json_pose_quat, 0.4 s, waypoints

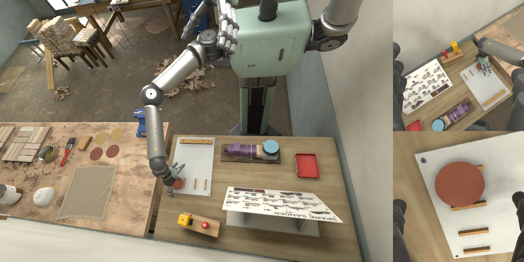R 586 -459 53, 0 0 -100, -99 13 0, 126, tips 0 -75 145, 23 102 129, 0 73 147, -23 101 130. L 388 -188 774, 69 -38 -61, -58 -80 -15, 126, tips 0 76 145, 23 -74 147, 0 -74 147, -23 -74 147. Base. Camera 824 -91 1087, -46 -24 -85, -12 97 -21
{"right": {"position": [0.586, -0.459, 0.053], "rotation": [0.003, 0.661, -0.750, 0.000], "gripper": 0.126, "thumb": [0.000, -0.075, 0.145], "index": [0.023, 0.102, 0.129], "middle": [0.000, 0.073, 0.147], "ring": [-0.023, 0.101, 0.130]}, "left": {"position": [0.388, -0.188, 0.774], "rotation": [0.069, 0.843, -0.308, 0.436], "gripper": 0.126, "thumb": [0.000, 0.076, 0.145], "index": [0.023, -0.074, 0.147], "middle": [0.000, -0.074, 0.147], "ring": [-0.023, -0.074, 0.147]}, "base": [0.000, 0.000, 0.000]}

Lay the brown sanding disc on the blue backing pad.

{"right": {"position": [0.584, -0.459, 0.045], "rotation": [0.003, 0.660, -0.752, 0.000], "gripper": 0.100, "thumb": [0.000, -0.058, 0.145], "index": [0.023, 0.103, 0.129], "middle": [0.000, 0.057, 0.147], "ring": [-0.023, 0.102, 0.129]}, "left": {"position": [0.389, -0.188, 0.775]}}
